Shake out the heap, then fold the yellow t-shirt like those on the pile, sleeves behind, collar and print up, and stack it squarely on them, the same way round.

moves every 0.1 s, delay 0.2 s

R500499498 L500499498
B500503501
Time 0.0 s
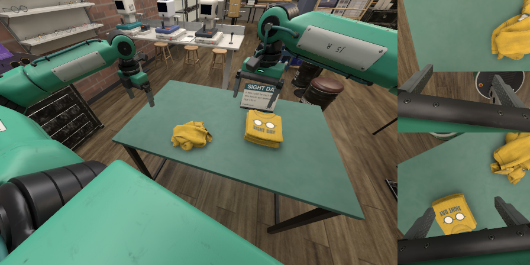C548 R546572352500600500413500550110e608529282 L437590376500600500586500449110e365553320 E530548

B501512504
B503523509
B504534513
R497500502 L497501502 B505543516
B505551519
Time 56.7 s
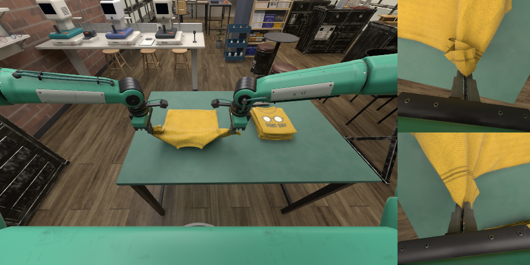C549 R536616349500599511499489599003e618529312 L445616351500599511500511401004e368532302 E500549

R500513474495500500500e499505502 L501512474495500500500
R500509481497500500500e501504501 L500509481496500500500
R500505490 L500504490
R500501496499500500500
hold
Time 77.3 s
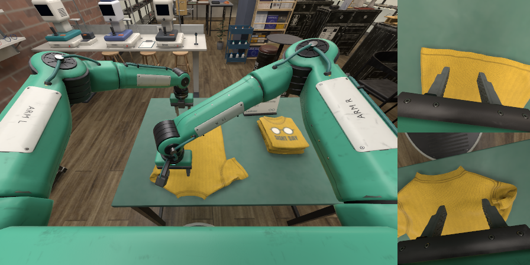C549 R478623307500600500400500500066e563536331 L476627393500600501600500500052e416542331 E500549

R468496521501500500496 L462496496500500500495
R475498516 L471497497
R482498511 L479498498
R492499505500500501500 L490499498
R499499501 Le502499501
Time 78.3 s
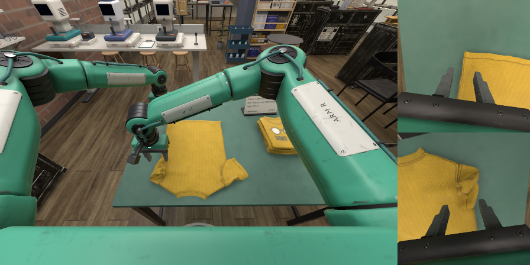C549 R459620319500600500400500500055e548539331 L454625391500600500600500500037e397539324 E500549

R501500497500509500500
R501499497500513500500 L502499500
R501499496501516500500
R501500496501517500500e499496499 L501499500
R501500496500517500500e500495499 L501499500
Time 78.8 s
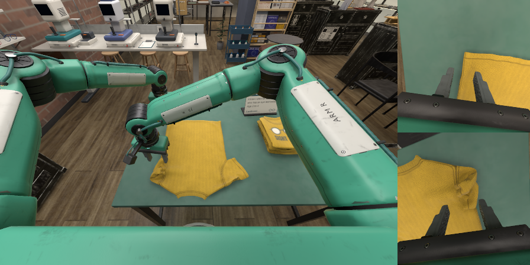C549 R459621318500600500401500515055e548538331 L454625391500600500600500500037e398539324 E500549

R501499496500517500500 L501500500
R501500497500518500500
R501501497500518500500 L502501499
R502501496500517500497 L502501500
R502501496500517500500 L501501500
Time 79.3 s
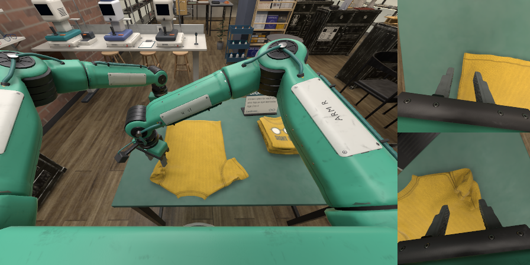C549 R460621317501600500412501547055e546536330 L454625392500600500600500500037e398539324 E500549

R501501497500518500500 L501501500
R501502497500518500500 L501502499
R501502497501517501500 L501502499
R501502498501517501500 L501503499
R501502498500517500500 L501503500
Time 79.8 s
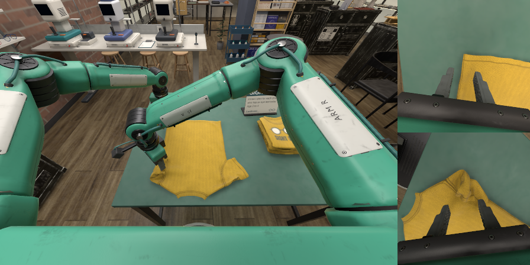C549 R460622315501600500432501573052e546535330 L455627392500600500600500500037e399540325 E500549

R501503498500517500500 L501504500
R501504498500518500500 L501504499
R501505498500518500500e497498499 L501504498
R501505498500517500500 L501504499
R501504498500517500500 L501505499
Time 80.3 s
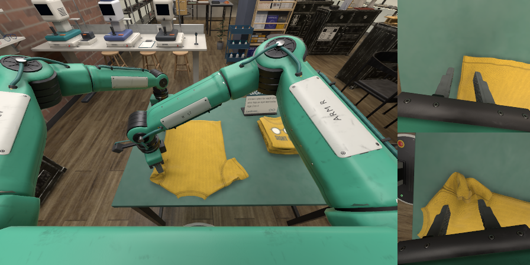C549 R460625315500600500460500592052e545534329 L455629392500600500600500500037e399542325 E500549

R501505498500518500497 L502506499
R501506499500518500500 L502506499
R501509499501516500500 L501507499
R501518499501511500500 L500513499
R501527498500506500500 L500519499e507510504
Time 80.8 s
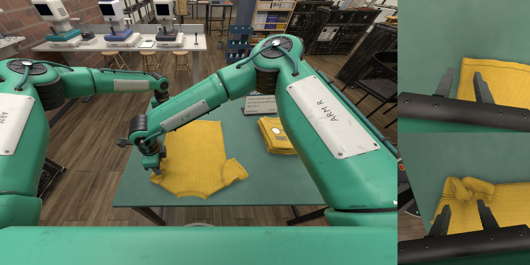C549 R460628314501600500492500600049e543534329 L455633393500600500600500500037e400544325 E500549

R500527499 L500518499e507509504
R501521499 L501513499e505509503
R501510499 L501506499e503508502
L501501499
R501499499
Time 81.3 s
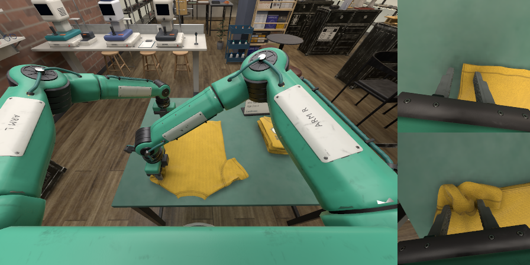C549 R460640314501600500500500600049e540540329 L455642392500600500600500500037e401548326 E500549

hold
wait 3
R502499499
hold
hold
L501498499
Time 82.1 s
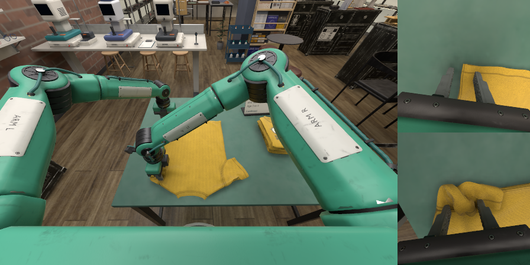C549 R460640314501600500500500600049e540540329 L455641393500600500600500500037e401548327 E500549

hold
hold
R501499499500500500484
L501499499
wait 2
R500499499500500500490
